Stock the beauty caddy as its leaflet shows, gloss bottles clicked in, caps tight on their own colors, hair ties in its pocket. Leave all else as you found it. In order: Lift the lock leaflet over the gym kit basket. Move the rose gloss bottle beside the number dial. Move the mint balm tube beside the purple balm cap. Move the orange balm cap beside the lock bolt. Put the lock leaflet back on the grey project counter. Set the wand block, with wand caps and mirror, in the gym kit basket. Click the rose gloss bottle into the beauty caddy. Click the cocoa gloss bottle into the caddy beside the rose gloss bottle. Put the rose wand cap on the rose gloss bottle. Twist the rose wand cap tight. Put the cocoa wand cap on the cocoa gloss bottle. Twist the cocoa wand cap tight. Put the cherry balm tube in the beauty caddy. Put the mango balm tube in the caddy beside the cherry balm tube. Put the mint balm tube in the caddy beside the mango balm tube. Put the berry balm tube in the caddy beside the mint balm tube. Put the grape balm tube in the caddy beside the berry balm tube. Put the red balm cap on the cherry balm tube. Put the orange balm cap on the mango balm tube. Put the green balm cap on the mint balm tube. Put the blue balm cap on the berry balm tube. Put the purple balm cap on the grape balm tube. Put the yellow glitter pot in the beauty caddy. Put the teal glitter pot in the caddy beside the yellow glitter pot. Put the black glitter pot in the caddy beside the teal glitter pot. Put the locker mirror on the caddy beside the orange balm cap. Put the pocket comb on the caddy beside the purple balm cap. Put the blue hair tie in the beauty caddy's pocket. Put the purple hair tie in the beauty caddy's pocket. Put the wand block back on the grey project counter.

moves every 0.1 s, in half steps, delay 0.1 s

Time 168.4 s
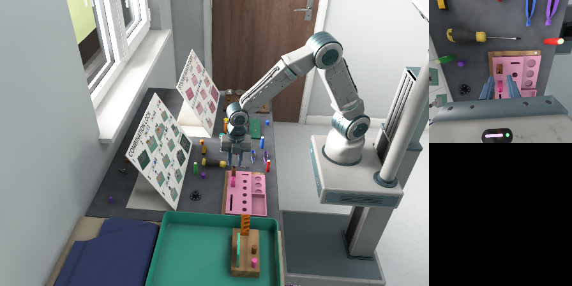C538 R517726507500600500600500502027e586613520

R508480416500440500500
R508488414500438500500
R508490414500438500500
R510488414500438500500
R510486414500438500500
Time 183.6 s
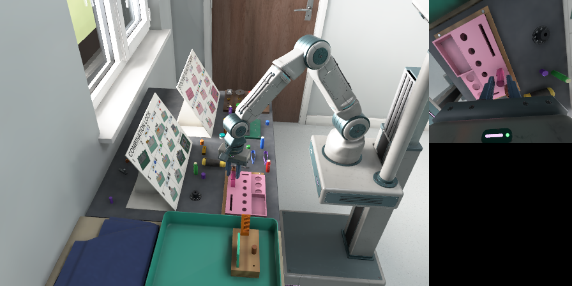C538 R515731496500600500404500529027e577618527

R500500500502378500500
R500500502500378500500
R500500502500378500500
R500500500500378500500
R500500498500378500500
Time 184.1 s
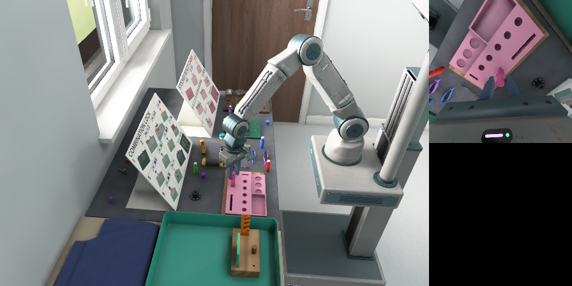C538 R515731496500600500441501419027e573620538

R500500500500378500500
R502500500500382500500
R502500500500404502500
R500500500500430500500
R498500500500462500500
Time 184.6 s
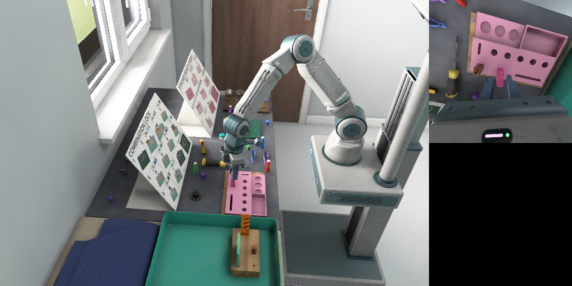C538 R515731496500600500530500405027e570623545

hold
hold
hold
R502500502500500500473
hold
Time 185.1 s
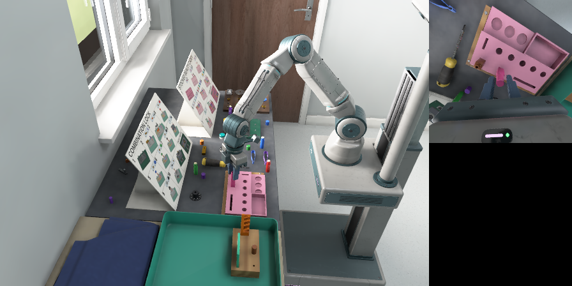C538 R515731496500600500546500411027e569624547

R500500500
hold
R500500500500518500500
R500500500498546500500
R500500500498576500500
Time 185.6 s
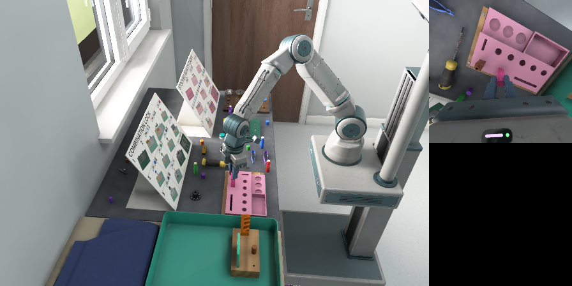C538 R515731496500600500537500407016e569624546

R500500500500602500500
R500500500500616500500
R500500500498620500500
R500500500498622500500
R498500500498622500500
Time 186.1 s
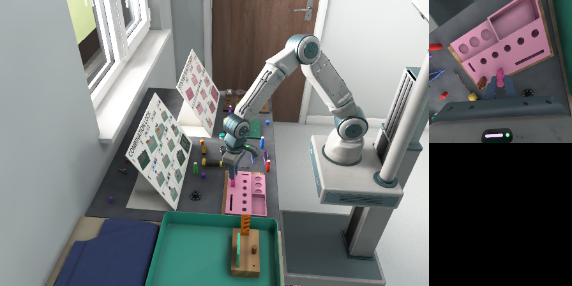C538 R515731496500600500444500417016e573620538

R500500500498622500500
R500500500498622500500
R500500500498622500500
R500500500498622500500
R500500500498622500500
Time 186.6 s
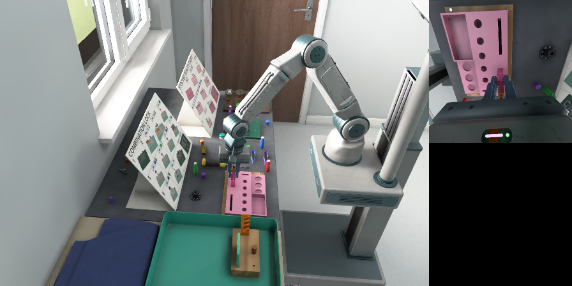C538 R515731496500600501401500515016e576618529

R500500500498622502500
R500500500498620502500
R500500500498620500500e513498462
R500500500500622500500
R500502500500622500500
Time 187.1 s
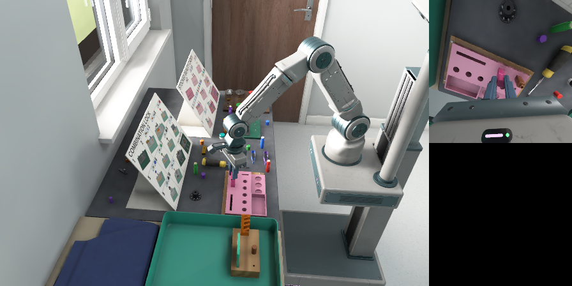C538 R515731496501600500470500595016e579617520

R500502500498622500500
R500502500498622500500
R500502500500622500500
R500502500500622500500
R500502500498622500500
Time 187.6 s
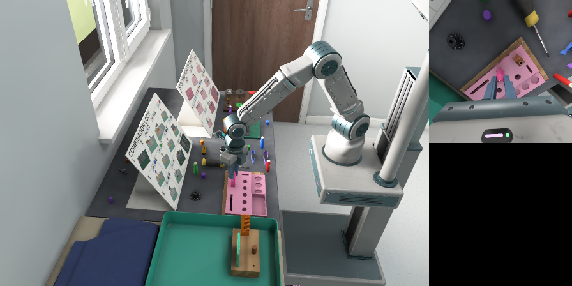C538 R515732496501600500580499560016e583618509

R500502500498622502500
R500502498500620500500
R500502498498620500500
R500502500498622502500
R500502498500622502500
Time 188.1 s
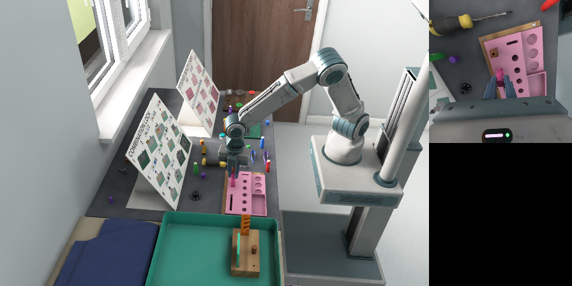C538 R515732496500600500589500454016e585620500

R500502500500622500500
R498502500498622500500
R500502500498610500500
R500502500500586500500e511522455
R502502500500556500500e511522455
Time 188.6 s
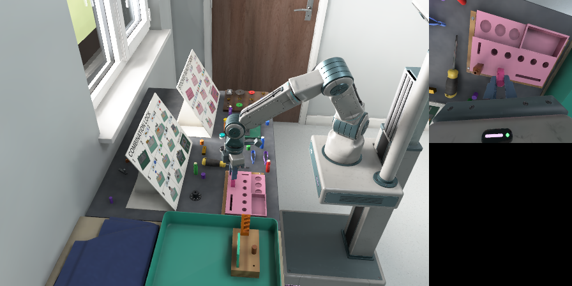C538 R515732496500600500516500401016e587623492

R500502500500526500500
hold
hold
R500502500500500500511
hold
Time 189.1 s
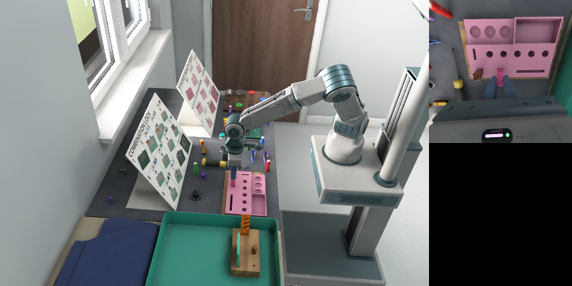C538 R515732496500600500499500400027e589626487

R500498500e504506489
R502482500e512508482
R502466498500498500500e518504481
R503444486500484500500e527492489
R506432471500464500500e532480504
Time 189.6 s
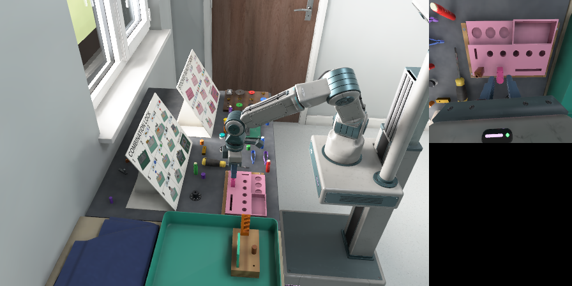C538 R515727496500600500500500400027e591627484

R509444451500440498500
R510468437500422500500
R511486431502414500500
R514492429502414500500
R512494429500414500500
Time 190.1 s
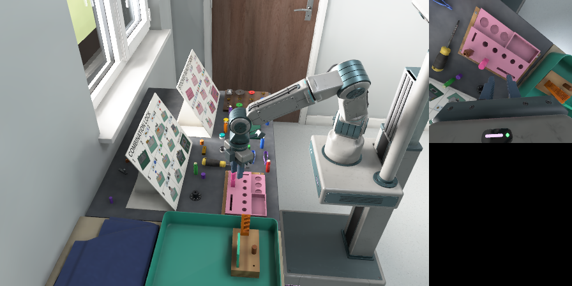C538 R518716481500600501559501420027e597622486

R511494431500414500500
R511494431500414500500
R514494429500416500500
R512496429500416500500
R511494431500414500500
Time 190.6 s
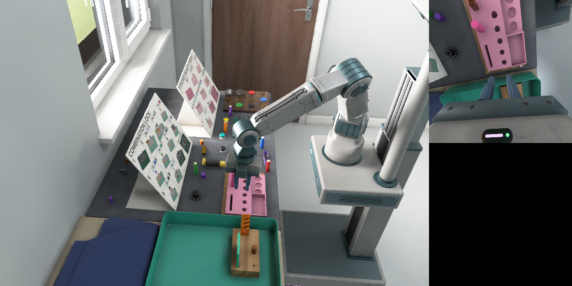C538 R521715462500600501599500486027e598622486

R511494431500414500500
R511494431498414500500
R514496429498414500500e492512486
R511494431500414500503
R514494429500414500500
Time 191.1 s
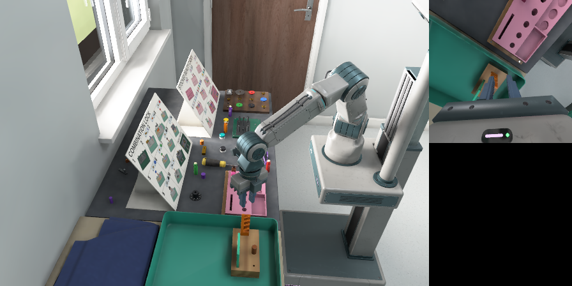C538 R524714444500600500579500561029e596624485

R511494431500414500500
R511496431500414500500
R511500431500416502500
R511518435500420502500
R511538441500428500500
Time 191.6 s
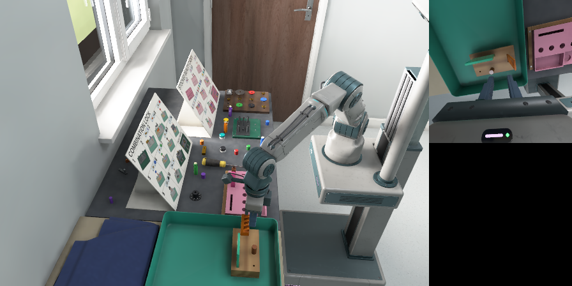C538 R527714424500600500505500600030e591631479

R508558461500452500500
R503566482498476500500
R501558496
R500544500
R500524500
